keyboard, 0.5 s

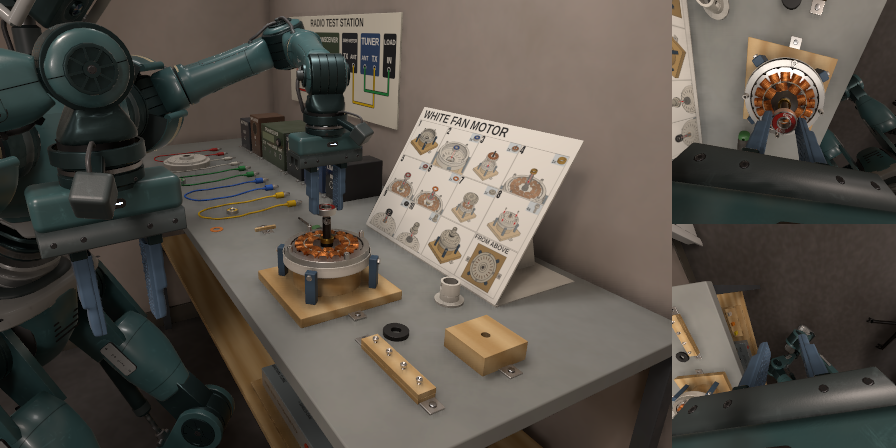R -186 236 394, 1 100 0, -83 1 -55, 40. L -17 276 803, 0 100 2, -89 1 -46, 33. Base. Camera 436, 0 36 93, 100 0 0

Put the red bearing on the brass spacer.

L> d1 f14 s2 x6
